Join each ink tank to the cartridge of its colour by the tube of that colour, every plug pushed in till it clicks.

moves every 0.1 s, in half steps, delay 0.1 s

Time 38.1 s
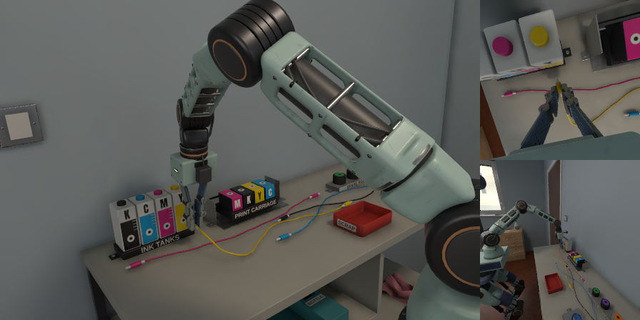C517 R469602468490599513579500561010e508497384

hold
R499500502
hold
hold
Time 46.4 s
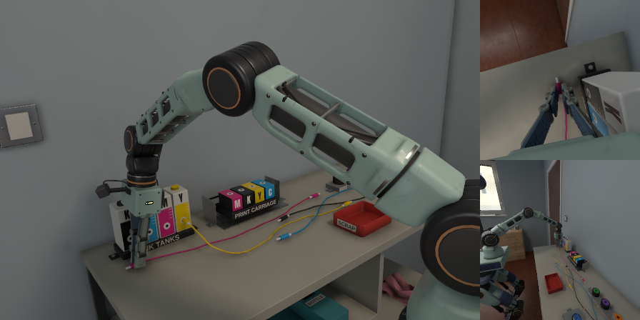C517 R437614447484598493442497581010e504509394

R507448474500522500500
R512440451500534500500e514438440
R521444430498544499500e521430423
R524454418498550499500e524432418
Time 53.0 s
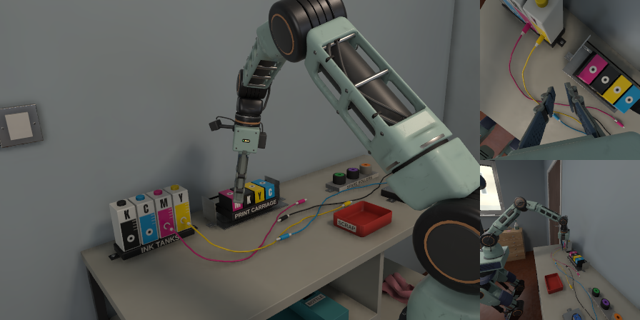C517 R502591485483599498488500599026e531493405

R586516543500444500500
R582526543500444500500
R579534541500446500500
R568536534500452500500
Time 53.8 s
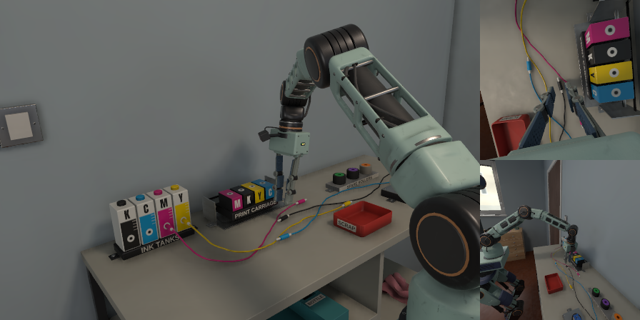C517 R529602498487598488432500573026e545505422

hold
R500500500
hold
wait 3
R500508500500500500494
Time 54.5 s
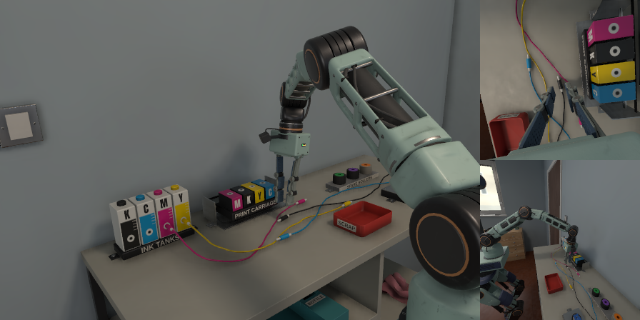C517 R529602498488599488431500572026e545506423

R501518498e493508503
R501532498e492512505
R500536500e495512504
R500534500e497512505
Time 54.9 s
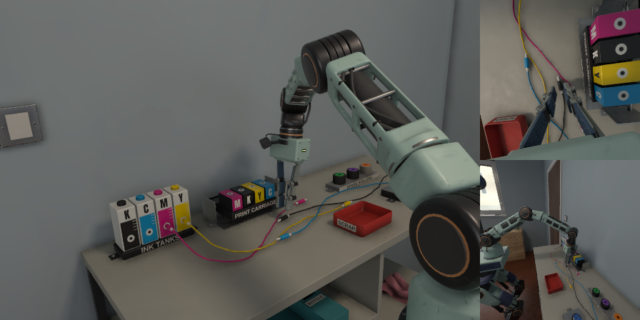C517 R529607498488599488431500572020e544508424

R500528500
R500520500
R500510500
R502502497
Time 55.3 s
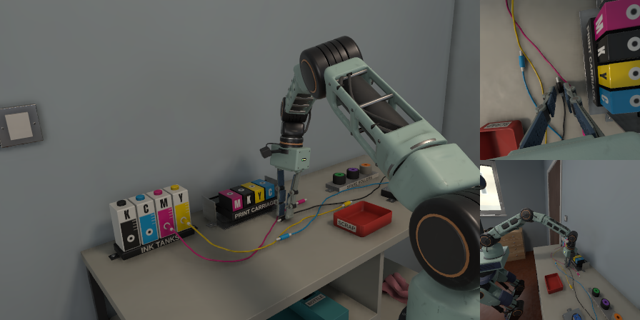C517 R529612498488598488431500572020e544510425

R505500496
R506500494
R507502493
R503506495
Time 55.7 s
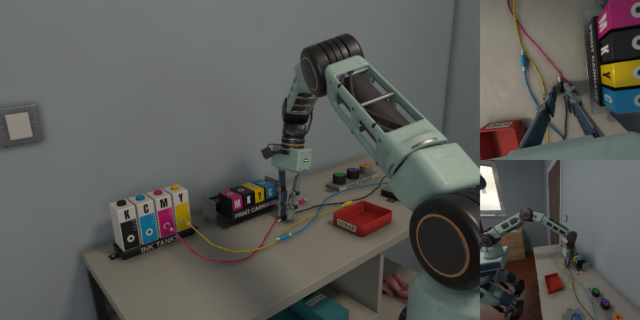C517 R530613497488599488431500572020e544509424

R501510498
hold
hold
R500502500500500500480
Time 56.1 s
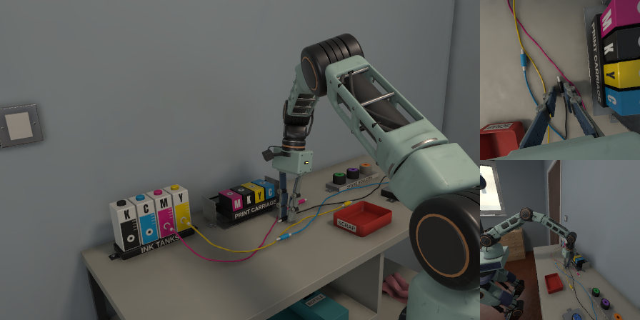C517 R530614497488599488431500572020e544509424

hold
hold
hold
hold
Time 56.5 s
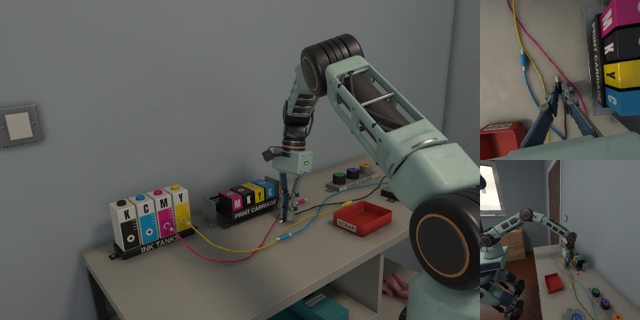C517 R530614497488599488431500572011e544509424

hold
hold
hold
R498490499500502500500
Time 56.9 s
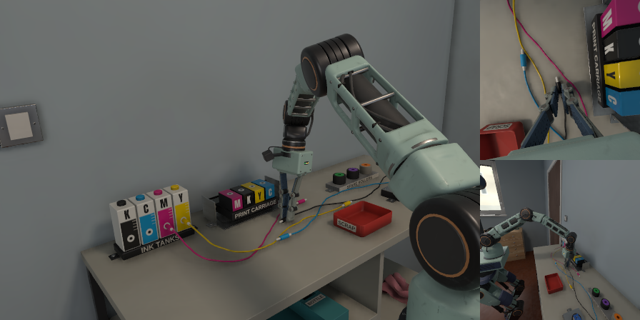C517 R530614496488599488431500572010e544509424

R495476497500504500500
R481454485500514500500
R462438474500526500500
R439434459500536500500
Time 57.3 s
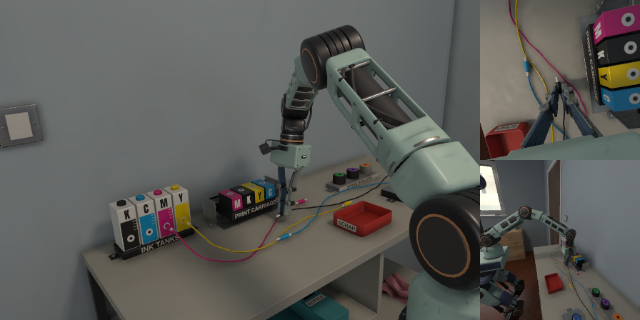C517 R528607495487599489437500577010e543506422

R420442447500544500500
R408450439498548499500e454450431
R406458435498546499500e454458431
R402466435498546499500e461464430
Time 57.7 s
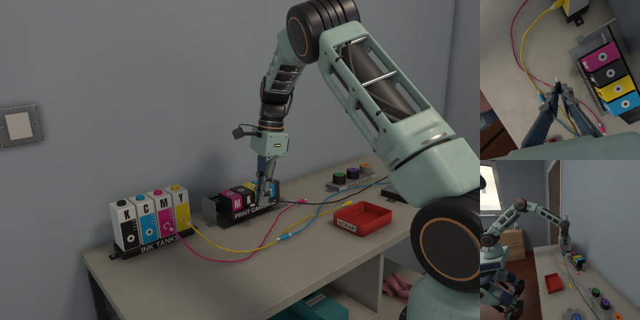C517 R510595483484599494465500594010e536493408

R400470434497548501500e463470431
R398482433499548502500e462478433
R398494433500548500500e460486436
R398502430498548499500e457492437
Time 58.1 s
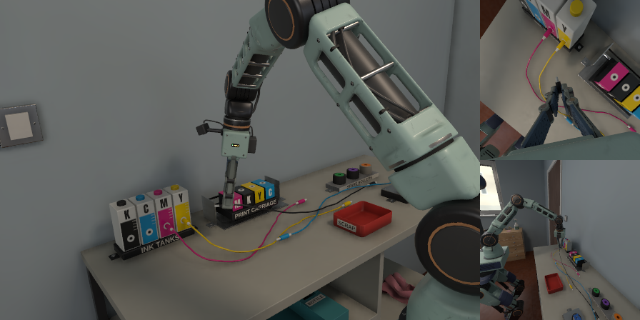C517 R488590469483598500500500600010e528487393

R396504429498548499500e455500440
R399510431499548502500e454508442
R400516434499548502500e450514444
R402524435500548500500
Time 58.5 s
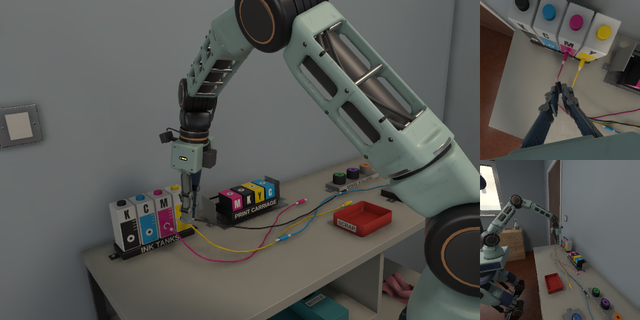C517 R466591453484599506535500594010e518487380

R403528440500548500500
R411534460500548500500
R426536486500546500500
R444534514499540502500
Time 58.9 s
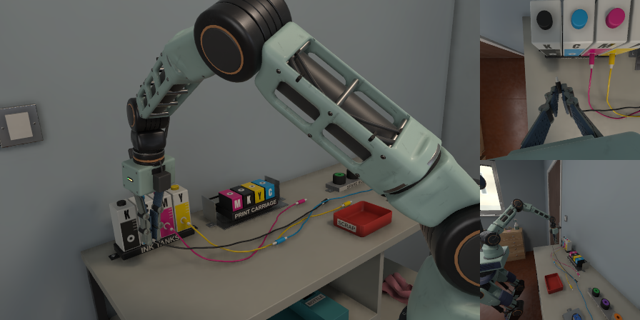C517 R446598443488599511566500576010e505494371

R461526532501534503500
R479516529501522503500
R488508516501510503500
R493500507
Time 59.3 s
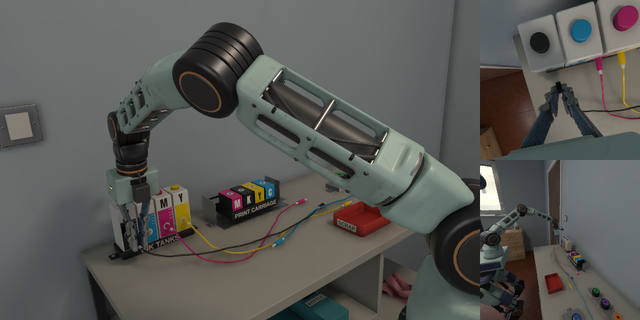C517 R438603448490599513580500560010e497505373

hold
hold
hold
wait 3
R498500503501502498500
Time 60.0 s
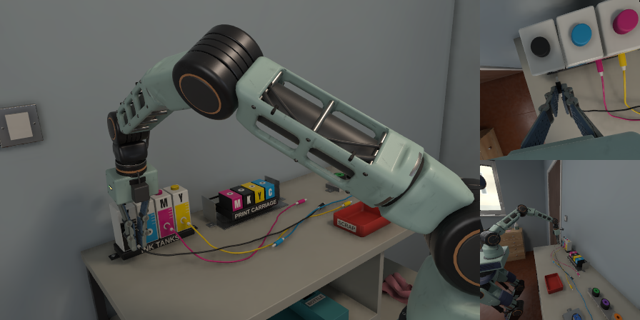C517 R438603449489598514580501560010e497505373

R496500507
R492500512
R489498517
R485498519501500503500
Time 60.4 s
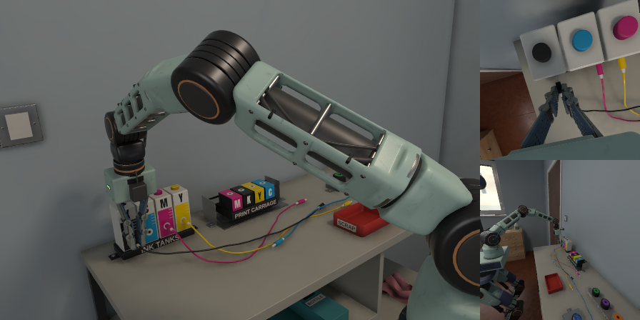C517 R437603450490599514581500559010e496507374

R484498521502500504500
R480494528506500506500
R476492534508500505500
R473490535510500506500
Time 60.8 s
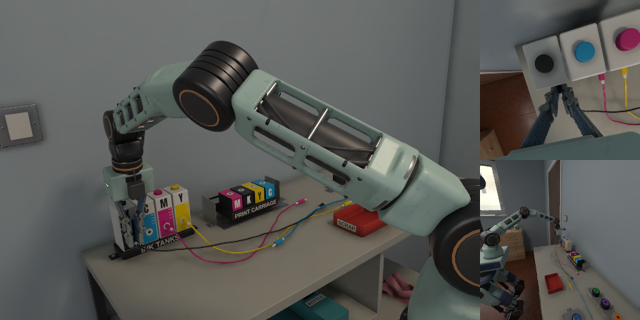C517 R435603453490599513581500559010e496510378

R472490537511500509500
R473490535
R477490533
hold
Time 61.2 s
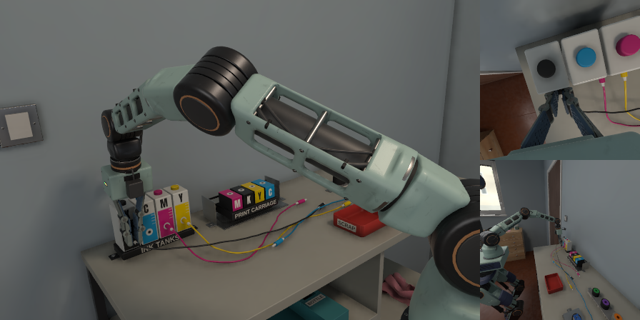C517 R434603454491599513581500559010e495512379

hold
hold
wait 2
R488494516507500504500
R497498505502500501500
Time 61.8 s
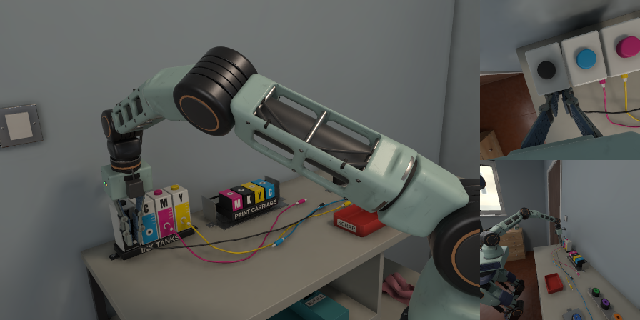C517 R434603454490599513581500559010e495512380

R499500502500500500500e497502493
R499500502500500500516
hold
hold
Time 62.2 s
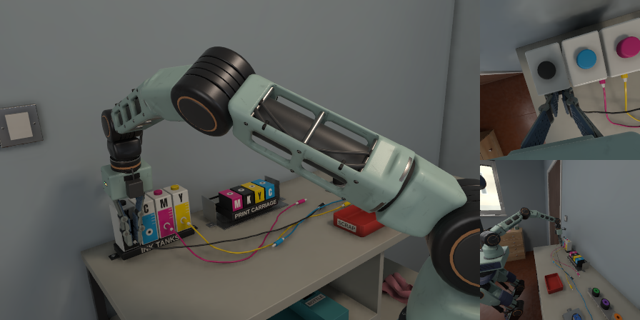C517 R434603454490599513581500559011e495512379

hold
R500498500
R501492498
R506484494
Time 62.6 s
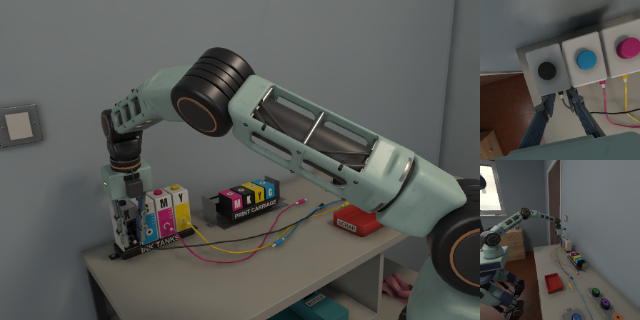C517 R434603454490599513581500559026e495512379

R517472485500494500500
R529460476500484500500
R551458480500474500500
R570464487500462500500
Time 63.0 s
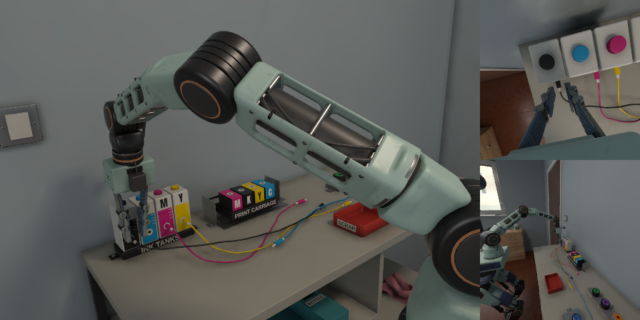C517 R437597451490599513577500563026e498506375

R583476500500454500500
R588484511498450499500
R592490519498446499500
R593494521498446499500
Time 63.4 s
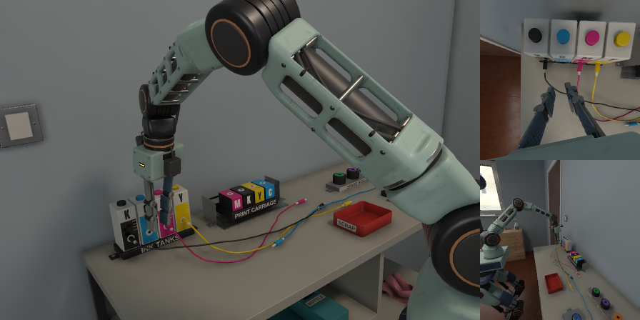C517 R454591451486599509553500585026e510491376

R594496520500446500500e549472527
R592500519500446500500
R592500519500446500500
R593500521501446498500
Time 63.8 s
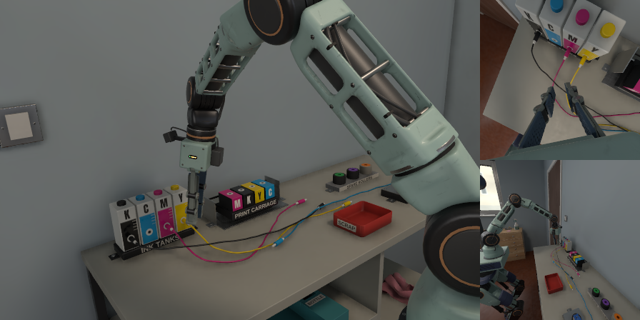C517 R474590455483598503515500599026e522484382

R594502520499446497500
R591504517498446499500
R591512520500446500500
R590520519500446500500
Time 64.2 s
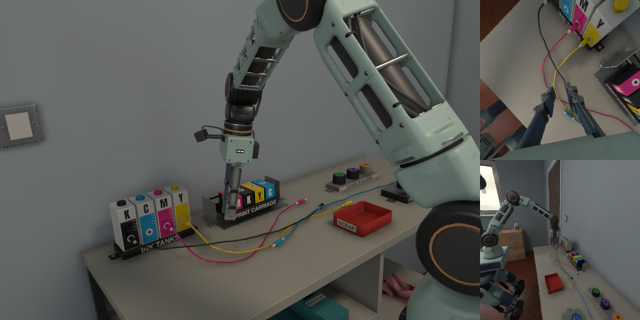C517 R495591459484599496475500597026e532481388

R585528519500446500500
R581534518500448500500e520512536
R570536514500456500500
R555532511501464498500
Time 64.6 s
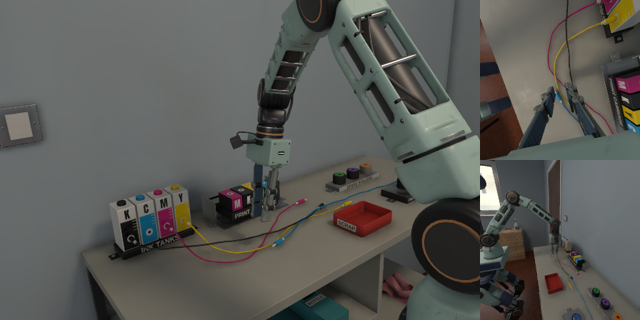C517 R513596463486598489439500580026e539483396

R536524506501474498500
R518514505500484500500
R508506503
hold
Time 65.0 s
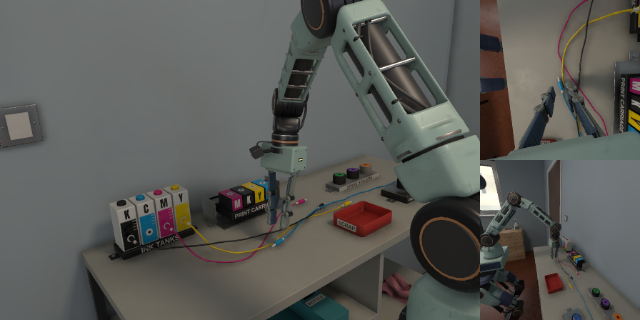C517 R522602465488598487424500566026e541485401

hold
R498500499
hold
hold
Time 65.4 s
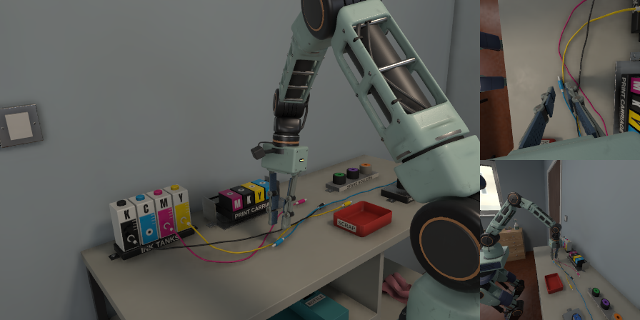C517 R522602465489598487424500565026e541485401

hold
R500510500500500500494
R500520500
R499532502
R499536502
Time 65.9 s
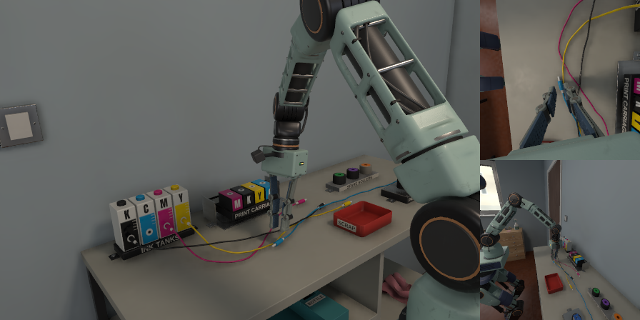C517 R522605465489598487424500565020e541486402

R500534500
R500526500
R500518500
R500510500
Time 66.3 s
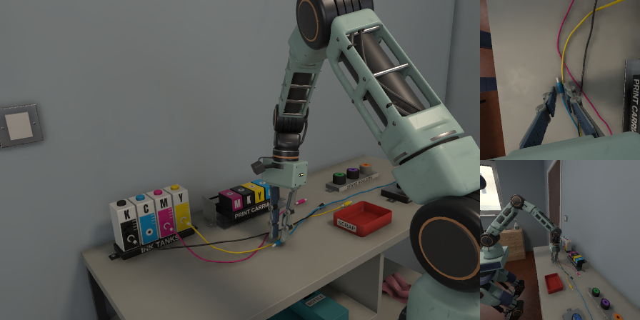C517 R522612465488598486424500565020e540489405

R506504494
R512502489
R516500486
R515500488
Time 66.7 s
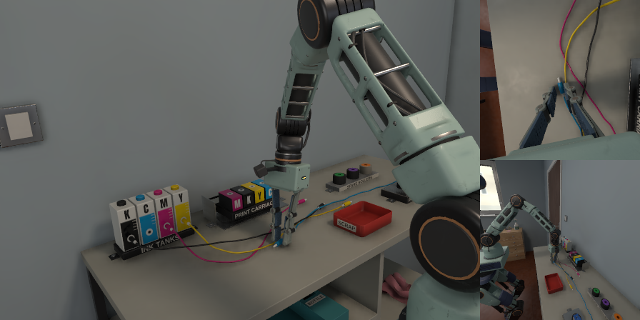C517 R524613463488598487424500565020e540488405

R510506492
R504510498
hold
R500502500
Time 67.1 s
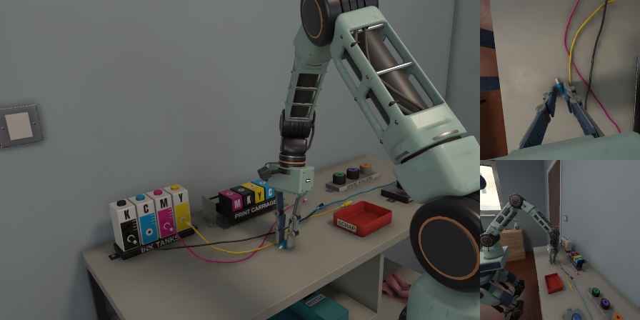C517 R525614462488598487424500565020e541488405

R500502500501500498490
R500502500501500498490
R500502500500500500490
R500500500499500502486
